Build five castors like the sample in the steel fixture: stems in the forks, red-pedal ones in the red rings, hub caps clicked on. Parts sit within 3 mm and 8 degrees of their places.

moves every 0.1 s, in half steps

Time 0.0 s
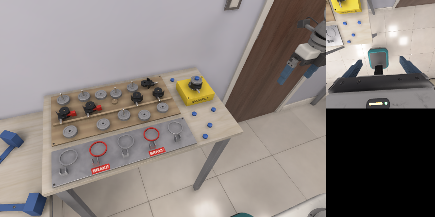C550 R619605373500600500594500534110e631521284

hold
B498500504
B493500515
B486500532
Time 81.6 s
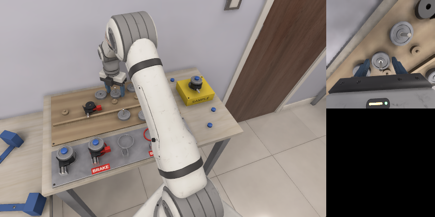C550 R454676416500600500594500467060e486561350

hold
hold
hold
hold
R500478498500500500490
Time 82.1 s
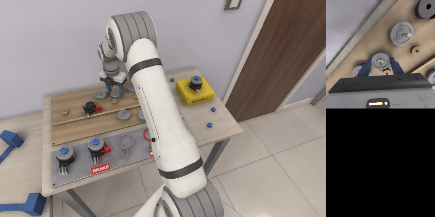C550 R454676416500600500594500467054e486561350

R504458493
R510440469502494500500
R518440442500488500500
R523448419500484500500
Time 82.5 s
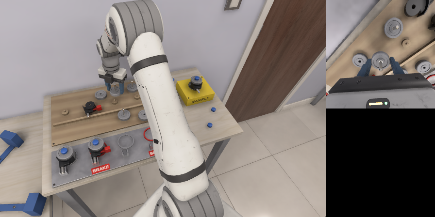C550 R456665409500600501596500472054e489552343

R527462408498482500500
R531474400498478500500
R531480398498478500500
R529486398498478500500
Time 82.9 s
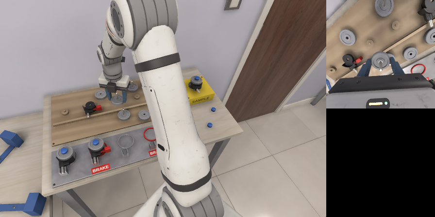C550 R462660389500600500599500486054e494539330

R529490398498480500500
R529494398498480500500
R531498398500478500500
R531506398500478500500
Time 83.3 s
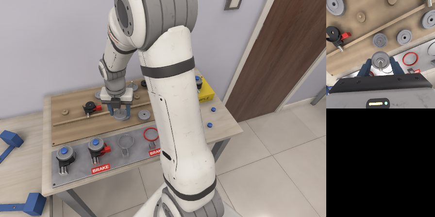C550 R468659368500600501600500501054e499530317

R528514404498480500500
R522526423498484500500
R517534448498490500500
R510532473500494500500
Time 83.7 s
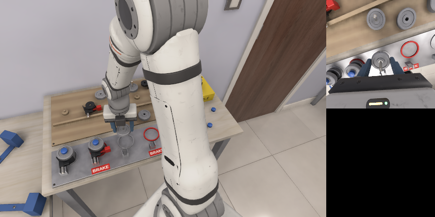C550 R472664354500600500599500511054e500528311

R502520490
R500508498
R500502500
hold
hold
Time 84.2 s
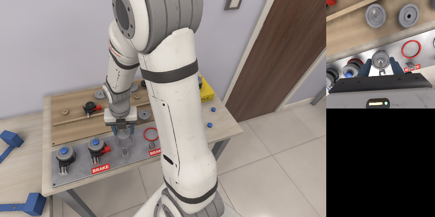C550 R472666353500600500599500512054e499528312

hold
R504518489
R509536477
R508540479
R504530491
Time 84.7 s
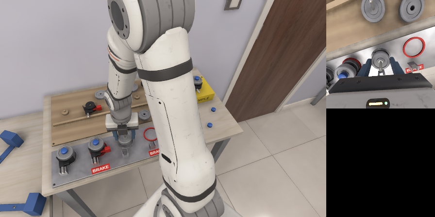C550 R473671351500600500599500512054e497530315

R500522498
R500518500
R500510500
R500504500
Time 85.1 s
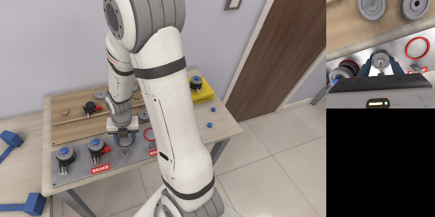C550 R473675350500600500599500512054e495532318

hold
hold
R500502500500500500512
hold
hold
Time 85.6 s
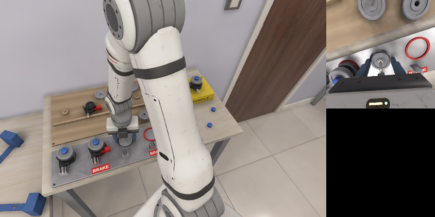C550 R473675350500600500599500512060e495532318

hold
hold
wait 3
R500478500500500500482
R501452506500496500500
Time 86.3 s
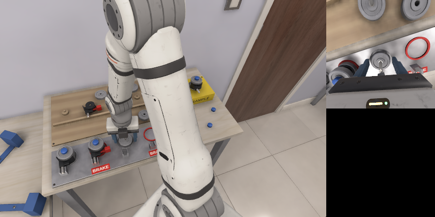C550 R473675350500600500599500512066e495531317

R505428527500486500500
R509424555500474500500
R513440584500460500500
R517462604498450500500
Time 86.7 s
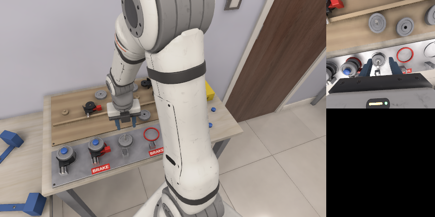C550 R475661360500600500596500528048e503527312

R519482614498446500500
R518496620500444500500
R518506618502442500500
R516512618502442500500
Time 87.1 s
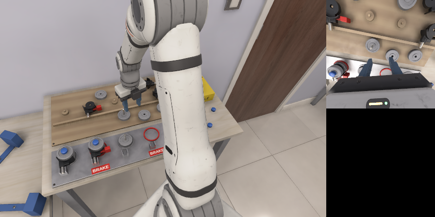C550 R479659383500600500578501563048e503533324

R518514618500442500500
R518514618500442498500
R518512618502444498500
R517514616502444500500
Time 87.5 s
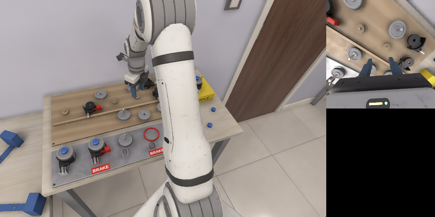C550 R483661407500600499547500588048e503543339

R517516616500444500500
R517518614500444500500
R514520599502452500500
R513520576502462500500
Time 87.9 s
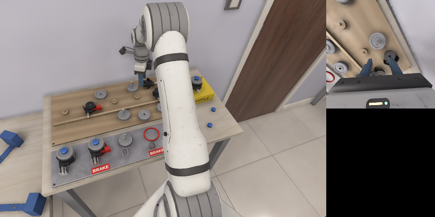C550 R486664427500600499515501599048e504556353

R507518544502478500500
R502516521502490500500
R499510506502496500500
hold
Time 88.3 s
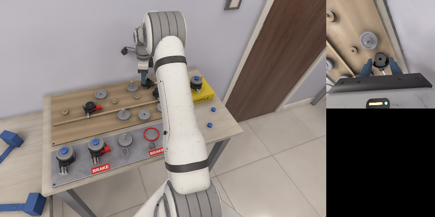C550 R487668436500600500500500600048e504562357

hold
hold
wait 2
R498512498
R497524495
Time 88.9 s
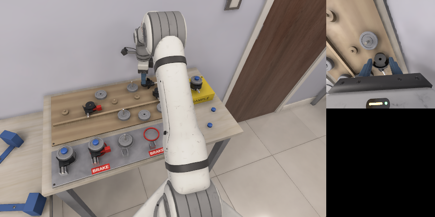C550 R487669436500600500500500600048e504562358

R497530495
R498526500
R500518500
R500512500
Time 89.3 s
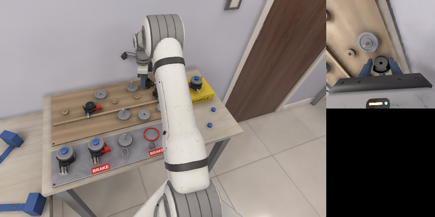C550 R487674435500600500500500600048e504565359

R500506500
hold
hold
R500498500500500500477
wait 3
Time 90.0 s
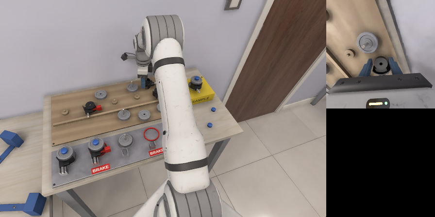C550 R487675435500600500500500600048e504565359

hold
hold
hold
hold
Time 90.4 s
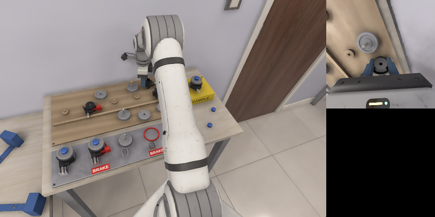C550 R487675435500600500500500600036e504565359

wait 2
R500480498
R499460494500502500500
R495450464500520500500
R490458429500538500500
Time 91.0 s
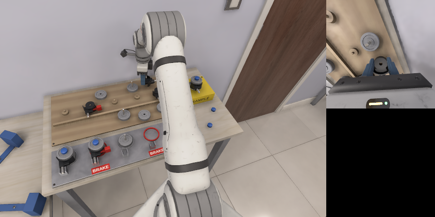C550 R486669433500600500505500600036e504560356

R485468405500552500500
R485476397500556500500
R485482395498560500500
R485484393498560500500
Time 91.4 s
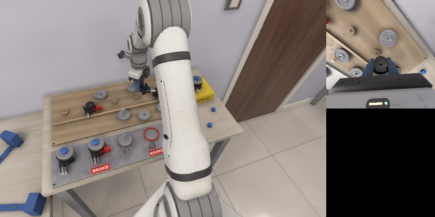C550 R483664413500600501542499591036e503546343

R483484392498560500500
R483484392500558500500
R483484392500560500500
R485486393500560500500
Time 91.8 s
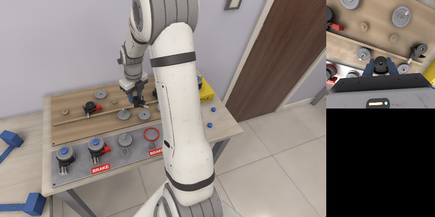C550 R480661394500600501572499570036e503536329

R485486393498560500500
R485486395498560502500
R483488394498560502500
R485492395500558500500
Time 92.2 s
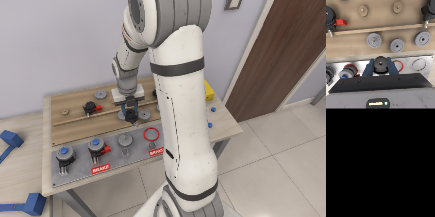C550 R476658370500600500596500529036e503528315

R485500403500554500500
R488506418498546500500
R491514445498532500500
R494518470498518500500
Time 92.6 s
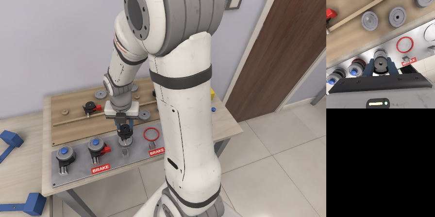C550 R473659353500600500600500498036e503525307

R499514487
R501504496500502502500
hold
hold
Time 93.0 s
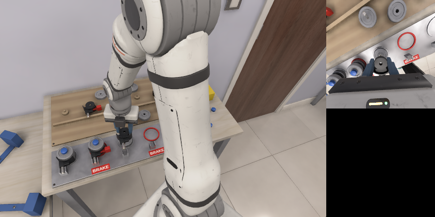C550 R473661352500600500600500494036e503526307

hold
R500508502
R500514500
R498518500
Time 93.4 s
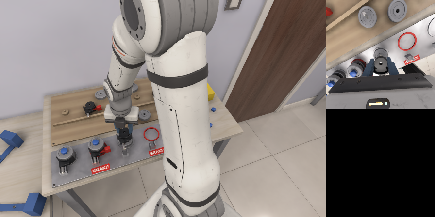C550 R473662352500600500600500494036e502526308

R498514500
R500508500
hold
hold
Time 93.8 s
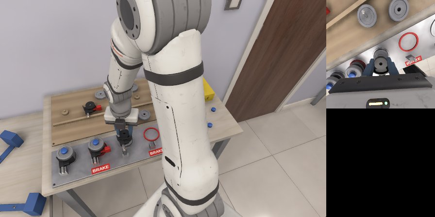C550 R473664352500600500600500494036e501527310

hold
R500512500
R500526500
R500534500
R500532500
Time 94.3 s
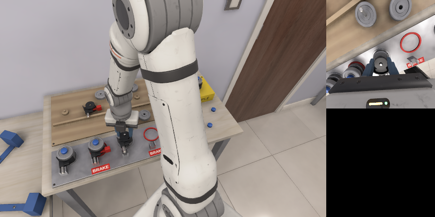C550 R473668352500600500600500494036e499529313

R500526500
R500518500
R500510500
hold
